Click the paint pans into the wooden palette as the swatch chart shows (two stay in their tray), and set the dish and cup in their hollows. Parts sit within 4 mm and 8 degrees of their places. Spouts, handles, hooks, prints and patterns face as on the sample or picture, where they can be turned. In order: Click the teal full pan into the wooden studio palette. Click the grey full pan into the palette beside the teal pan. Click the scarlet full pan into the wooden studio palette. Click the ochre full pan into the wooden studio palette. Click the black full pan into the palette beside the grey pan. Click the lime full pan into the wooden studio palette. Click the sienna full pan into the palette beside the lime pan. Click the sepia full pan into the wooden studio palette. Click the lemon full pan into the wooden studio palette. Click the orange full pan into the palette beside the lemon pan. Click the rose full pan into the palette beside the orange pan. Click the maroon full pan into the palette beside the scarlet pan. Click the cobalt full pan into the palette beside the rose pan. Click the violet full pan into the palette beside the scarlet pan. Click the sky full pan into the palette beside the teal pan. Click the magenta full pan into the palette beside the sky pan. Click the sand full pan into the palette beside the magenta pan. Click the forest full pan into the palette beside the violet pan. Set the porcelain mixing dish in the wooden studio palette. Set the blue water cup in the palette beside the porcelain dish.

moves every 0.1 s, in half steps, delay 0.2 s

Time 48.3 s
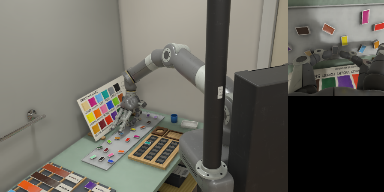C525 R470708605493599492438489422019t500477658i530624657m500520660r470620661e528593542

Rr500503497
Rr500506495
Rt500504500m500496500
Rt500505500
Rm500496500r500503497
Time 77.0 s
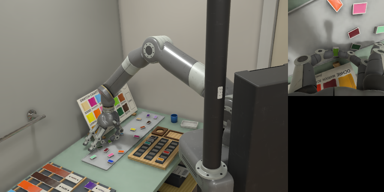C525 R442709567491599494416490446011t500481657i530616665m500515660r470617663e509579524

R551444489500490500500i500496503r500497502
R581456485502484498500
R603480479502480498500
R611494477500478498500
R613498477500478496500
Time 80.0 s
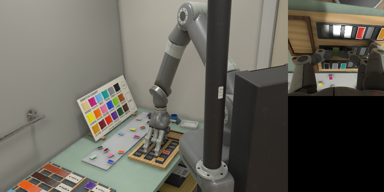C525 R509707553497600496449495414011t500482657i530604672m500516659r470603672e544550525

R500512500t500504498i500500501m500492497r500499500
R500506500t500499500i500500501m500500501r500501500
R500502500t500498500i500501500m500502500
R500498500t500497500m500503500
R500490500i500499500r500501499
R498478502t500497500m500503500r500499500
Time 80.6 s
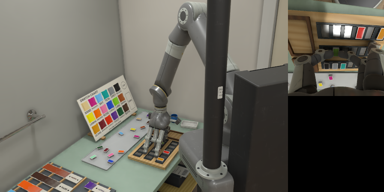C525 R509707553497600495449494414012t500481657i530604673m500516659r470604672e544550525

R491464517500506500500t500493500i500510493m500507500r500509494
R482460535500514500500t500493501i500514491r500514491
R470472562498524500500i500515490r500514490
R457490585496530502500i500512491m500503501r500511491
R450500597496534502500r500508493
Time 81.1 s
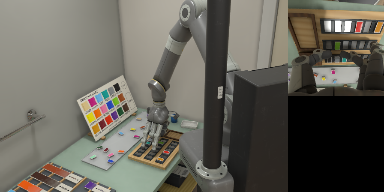C525 R507700557497600496445495417025t500475657i530611668m500523660r470611668e546547523

R450502599498536502500i500505495r500506495
R450500597500536502500i500503497r500504497
R450504597500536504500
R454518589500532504500
R463532575500528502500i500501499
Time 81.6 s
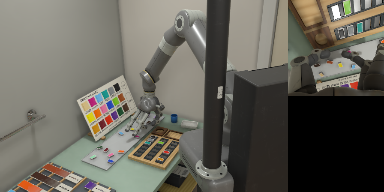C525 R494698582494600494421492439031t500472658i530623658m500526660r470624657e541559532

R477534546500518502500
R491526521
R500514506
hold
hold
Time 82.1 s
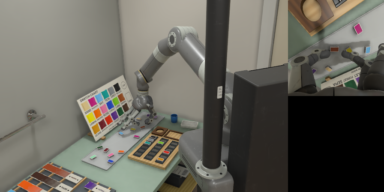C525 R485705599491599494410489457031t500471658i530625657m500526660r470625657e535575539

hold
R500512500e492504497
R500524500
R498524500
R500514502t500504500m500495500
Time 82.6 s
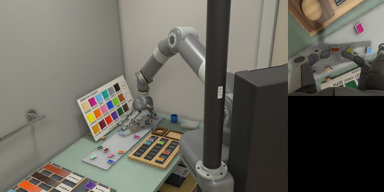C525 R485707599491599495410489457031t500471658i530625657m500526660r470625657e534575539

R502508500t500505500
Rt500505500m500495500
Rt500504500m500495500
Rt500499500i500499501m500498499
Rt500499499i500495505m500496498r500497503
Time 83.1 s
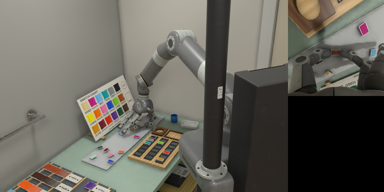C525 R485710599491599495411489457024t500475658i530625657m500522660r470625657e534578540

Ri500493506m500497498r500495504
R500500500t500502499i500493506m500496499r500494505
R500494500m500497499r500495504
R500486500i500495504r500494505
R504476494500504500500
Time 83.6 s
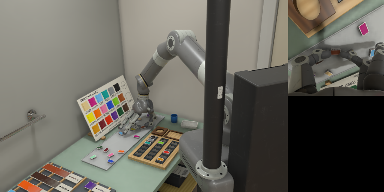C525 R485710599491599495411489457023t500474658i530620661m500521660r470621661e534578540

R516456475502518500500
R533442454502534498500r500500499
R551454426500550498500
R562478408500564496500r500500499
R569494397498572496500r500496503
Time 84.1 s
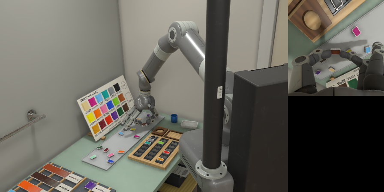C525 R489701594491600498405490469022t500475658i530614666m500520660r470614666e535566534

R569500393498574496500
R566508402498568494500
R557518416498558494500
R537522447498538496500
R519520477498518498500
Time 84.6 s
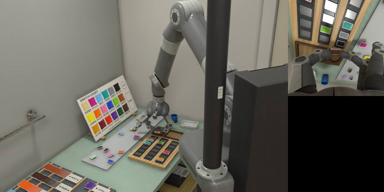C525 R507699567493600503406493534022t500475658i530614666m500520660r470611668e536547518

R505512492
hold
R500500500
R500500502500500500500
R500502502t500503498i500501499m500496498r500501499
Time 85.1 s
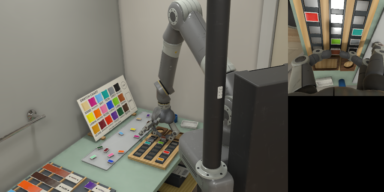C525 R512703559495600503414495551022t500475658i530614666m500520660r470610668e534546516

R500508500t500509496m500488494
R500514500t500513494i500498501m500481490r500498501
R500516502i500495503r500495503
R500514500t500514493i500494504m500479489r500494504
R500512500i500493504m500478488r500494503
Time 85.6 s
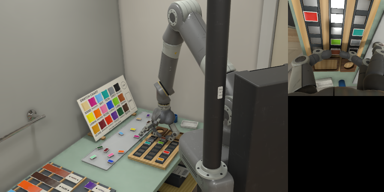C525 R512705560495600503414495551022t500475658i530614666m500520660r470610668e534547517

R500514500t500515492i500493504m500477488r500495502
R500518500i500494503r500496502
R500522500i500495503m500475487
Ri500496502m500474486r500498502
hold
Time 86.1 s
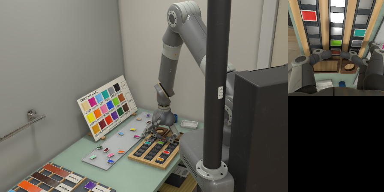C525 R512706560495600503414494551022t500475657i530604672m500521660r470602672e533548519

Rt500516493i500496502m500474486r500497502
R500518500
Rt500513494i500497501m500479489r500498501
R500512500t500505498i500499500m500491497r500499500
R500506500t500499500i500501500m500500501r500501500
R500502500t500498500i500501500m500502500r500501500
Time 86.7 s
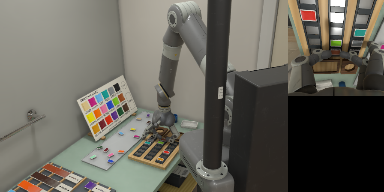C525 R512707560495600504414494551022t500475657i530601673m500521659r470601674e534549519

R500500500t500497500m500504500
R500490500t500497500r500499500
R500478502t500504501i500523484m500499501r500522484
R495466516t500505499i500521485m500494498r500521485
R486460537t500511497i500511492m500485494r500512492e499488488
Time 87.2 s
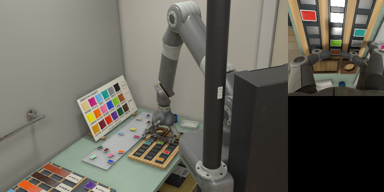C525 R512706560495600503414494551027t500472657i530602673m500523660r470602673e534548518

R475470570500500502500t500502500i500506494m500498499r500507494e494508506
R468488596t500506498i500499501m500493497r500499500
R463500611500502502500t500498502i500505496m500507504r500504496
R461500615502502504500
R461500613
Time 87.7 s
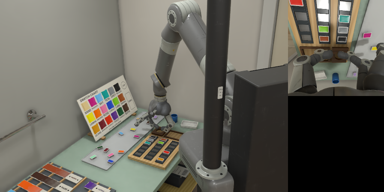C525 R507698574495600503414494551012t500479656i530621659m500515657r470622660e533549519

R461502611504500504500
R465516605
R470530588502500504500
R480532557502500504500
R490526527
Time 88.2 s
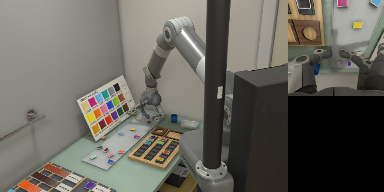C525 R498699602493600504415491551019t500478658i530624657m500520660r470624657e530567532

R496514506
R500506500
hold
hold
R500512500502502500500
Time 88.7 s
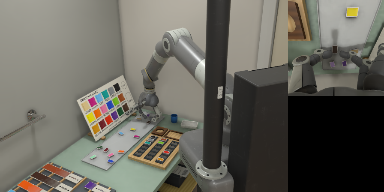C525 R494705613491599505415490551019t500478658i530624657m500520660r470624657e529576537

R500524500
R500524500
R500516500t500505500m500496500
R502508500t500506500m500495500
Rm500495500
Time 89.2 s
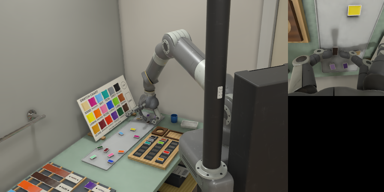C525 R494709613491599506415490552019t500478658i530624657m500520660r470624657e529578537

R500500500t500504500m500495500
Rt500499500i500499501m500498499r500499501
Rt500500499i500495505m500497498r500495504
Ri500493506r500494505
R500500500t500502499i500493506m500496498r500493505
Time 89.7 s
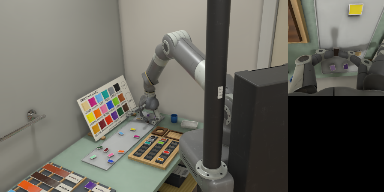C525 R494710613491599506415489552011t500482658i530624657m500517661r470624657e529579538

R500494500r500494505
R500486498i500496503r500495504
R504474494500496500500
R513456477500484500500i500497502r500495504
R525444456498466500500i500497502m500497499
